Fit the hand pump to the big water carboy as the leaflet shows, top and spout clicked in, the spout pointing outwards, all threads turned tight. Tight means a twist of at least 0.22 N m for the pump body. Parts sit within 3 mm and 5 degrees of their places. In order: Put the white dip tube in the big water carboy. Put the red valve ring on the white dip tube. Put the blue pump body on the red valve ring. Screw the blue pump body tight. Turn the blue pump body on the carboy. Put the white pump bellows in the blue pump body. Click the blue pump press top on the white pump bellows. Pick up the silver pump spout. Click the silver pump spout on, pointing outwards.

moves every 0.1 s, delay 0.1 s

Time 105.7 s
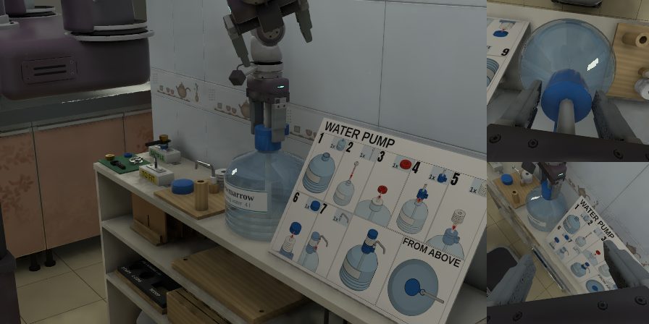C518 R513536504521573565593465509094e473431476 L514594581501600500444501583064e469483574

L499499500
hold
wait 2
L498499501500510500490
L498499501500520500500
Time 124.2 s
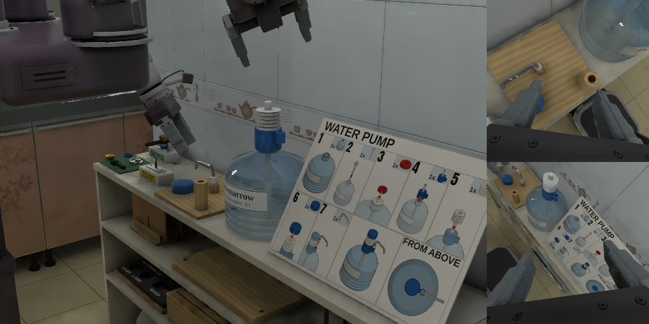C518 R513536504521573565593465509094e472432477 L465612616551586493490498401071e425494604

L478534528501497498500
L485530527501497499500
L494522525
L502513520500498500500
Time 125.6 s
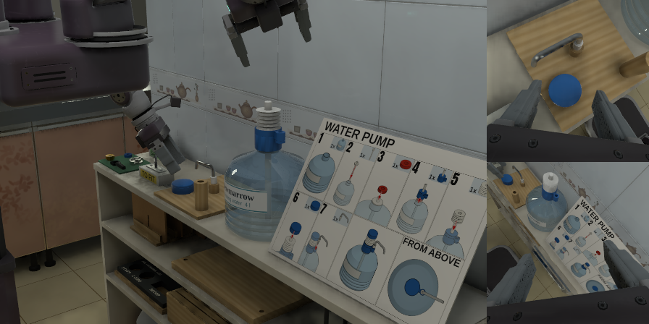C518 R513536504521573565593465509094e472432477 L458628632554584497495499400071e418513615

L500499499
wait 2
L504509499
L509519499
L510523500
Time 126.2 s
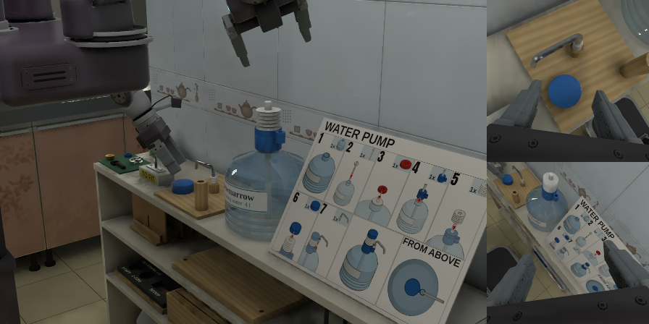C518 R513536504521573565593465509094e472432477 L459629632554584497495499400071e419515615

L507522500
L503519500
L501514499
L499507499
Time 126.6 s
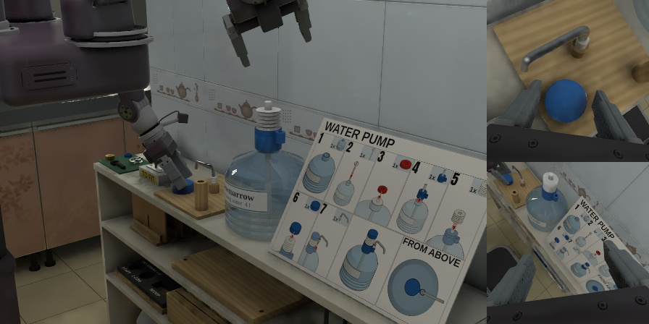C518 R513536505521573565593465509094e472432477 L462639632554584496495499400071e421525615

L499502499
hold
hold
hold
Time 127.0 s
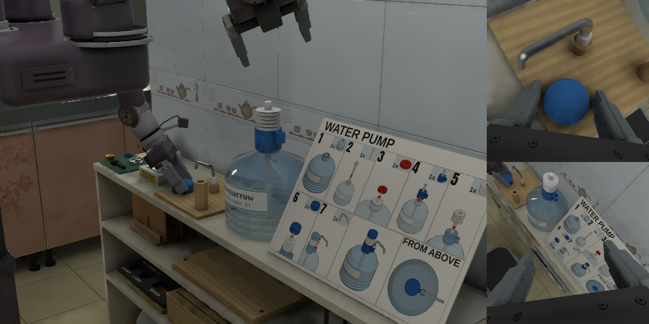C518 R513536504521573565593465509094e472432477 L462641632554584497495499400071e421527614

L499499500500500500476
hold
hold
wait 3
L501487498
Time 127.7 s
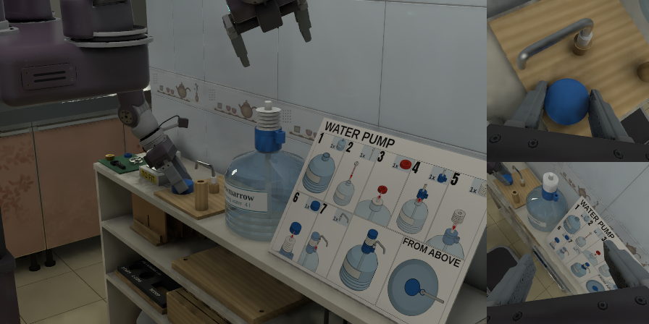C518 R513536504521573565593465509094e472432477 L462641632554584497495499400057e421527614

L502475497
L507466493500501500500
L512461487500502500500
L517457482500503500500
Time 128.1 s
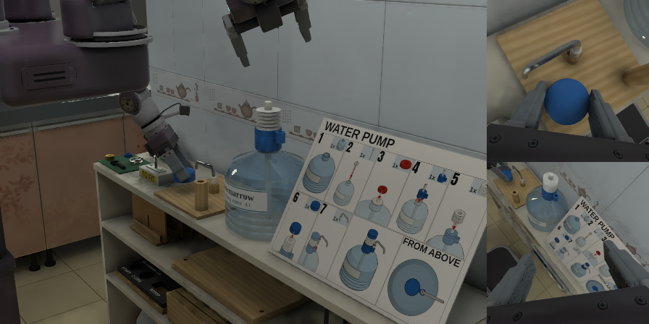C518 R513536505521573565593465509094e472432477 L465628630553585497495500400057e423514613

L520457477499504500500
L522457475499505499500
L523458474499505499500
L525459473500505500500
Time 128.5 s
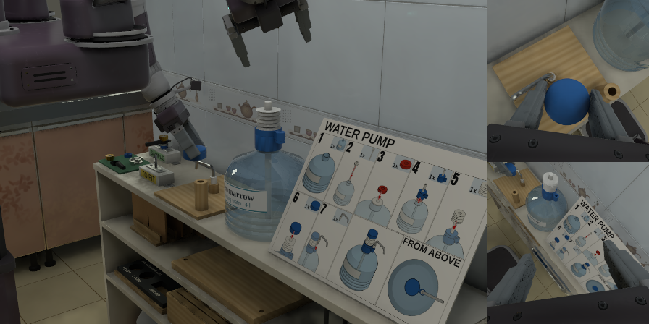C518 R513536504521573565593465509094e472432477 L474611620553584494489500401057e429497606

L526460472499505500500
L526461472499506499500
L526461471499506499500
L526462471500505500500
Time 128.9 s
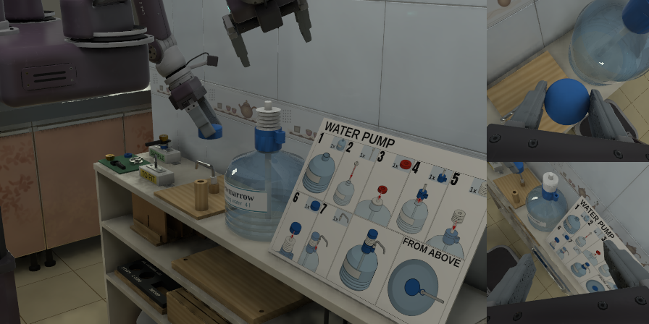C518 R513536504521573565593465509094e472432477 L484597610553584490482500402057e433486599

L527463471500505500500
L528462470499505500500
L527463471499505500500
L526465472499504500500
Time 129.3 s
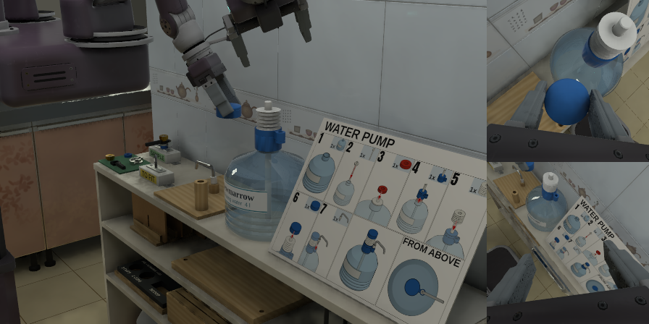C518 R513536504521573565593465509094e472432477 L495581598551585487476500403057e438473590

L525467473499504499500
L521473477
L515480483500502500500
L508489491500501500500
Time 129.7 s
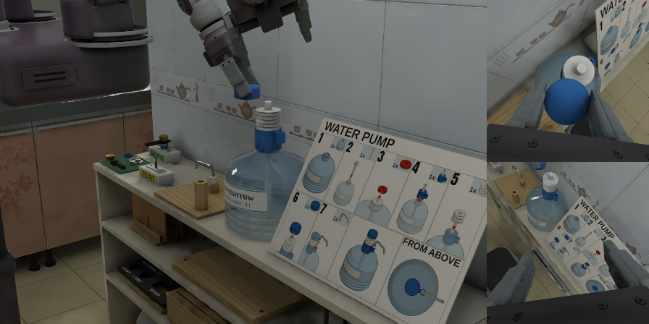C518 R513536504521573565593465509094e472432477 L505569587551584484472499404057e442463582

hold
hold
L498499501
L499499500
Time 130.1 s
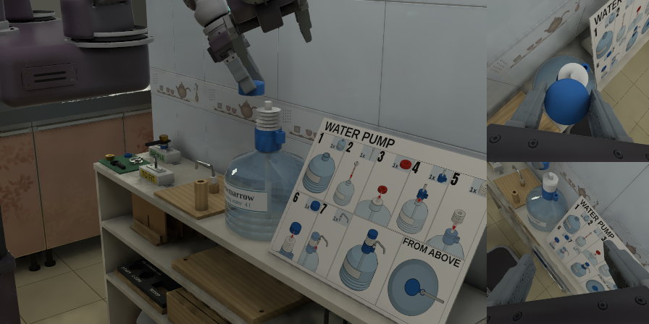C518 R513536504521573565593465509094e472432477 L507568586551584484471499404057e442461581

L506500496
L513502492
L516502490
L515502490
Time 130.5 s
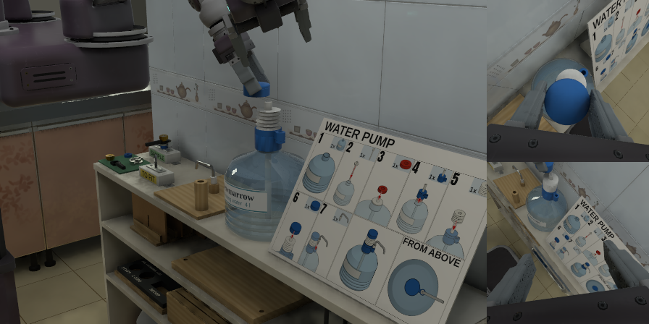C518 R513536504521573565593465509094e472432477 L511568584551585484471499404057e445462580

L512501492
L508501495
L503501498
L500503499
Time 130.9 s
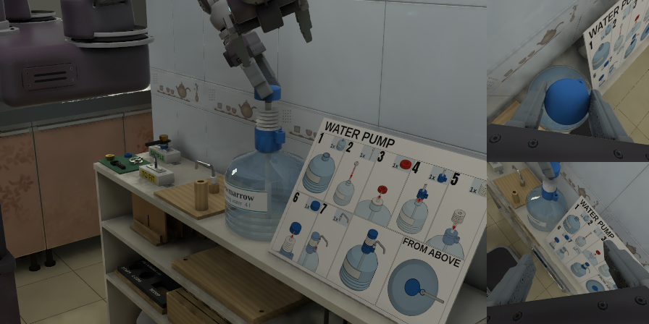C518 R513536504521573565593465509094e472432477 L516570581551585484471499404057e449464578

L498504500
L499504500
L499504500
L498504500
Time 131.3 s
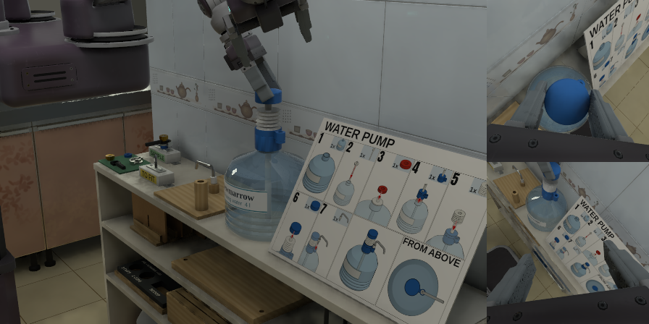C518 R513536504521573565593465509094e472432477 L516572581551584484471499404057e449466578

hold
hold
L499499500
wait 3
L498499501
L497499501
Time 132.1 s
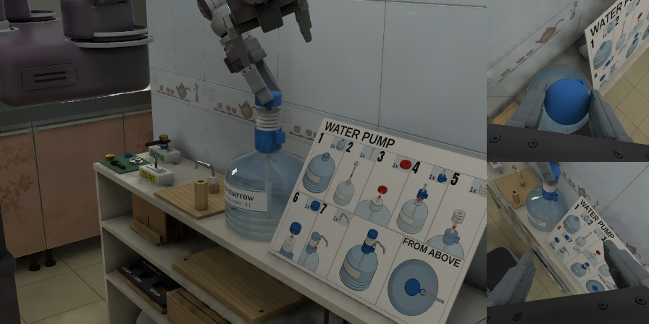C518 R513536504521573565593465509094e472432477 L516572581551584484471499404057e449467578

hold
hold
hold
L498503501
L498508501
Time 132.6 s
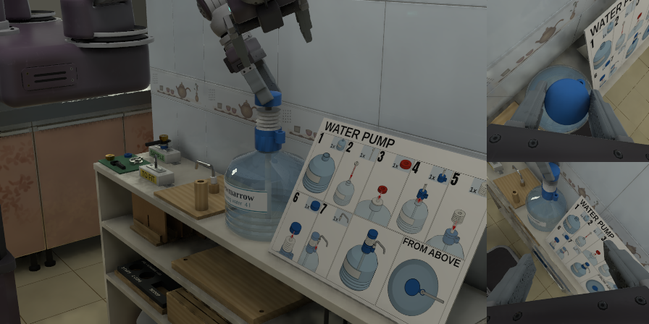C518 R513536504521573565593465509094e472432477 L516573581551584484471499404057e449467578

L498510500
L498510500
L498510501
L497514501
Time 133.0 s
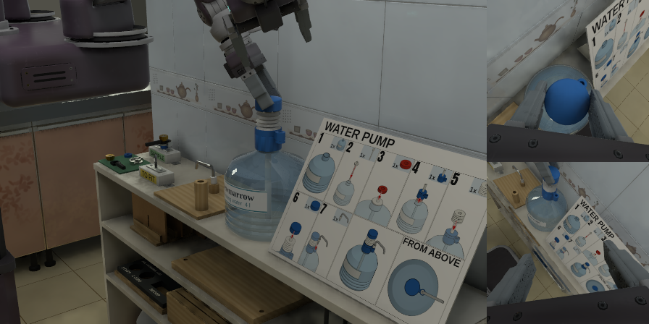C518 R513536504521573565593465509094e472432477 L516575581552584484471499404057e450469579

hold
L498514501
hold
hold
L497509501
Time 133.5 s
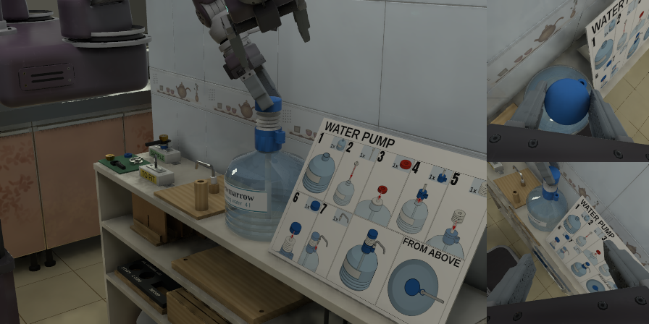C518 R513536504521573565593464509094e472432477 L516575581553583484471499404057e449470579

L497504501
L497500501
L497497502
hold
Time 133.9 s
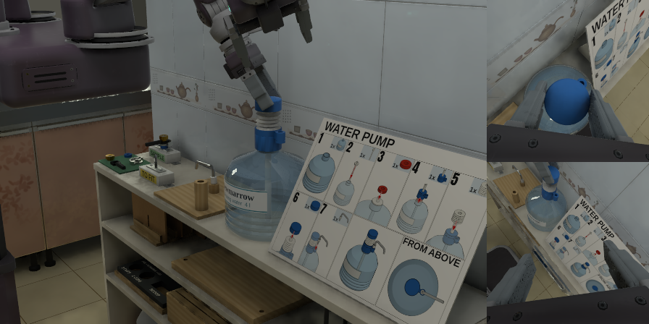C518 R514536504521573565593465509094e472432477 L516575581551584484471499404057e449469579

hold
L497499500500500500500
hold
hold
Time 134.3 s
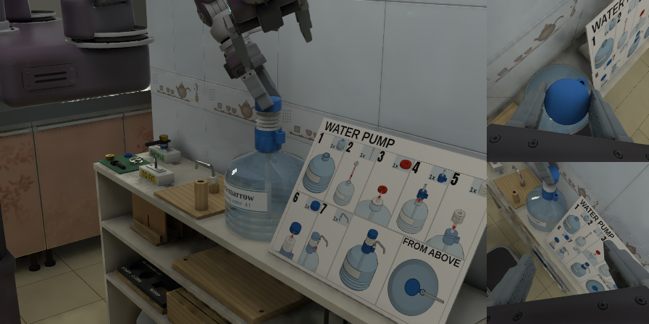C518 R513536504521573565593465509094e472432477 L516575581552584484471499404057e449469578

hold
L498499500
hold
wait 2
L498499500500500500514
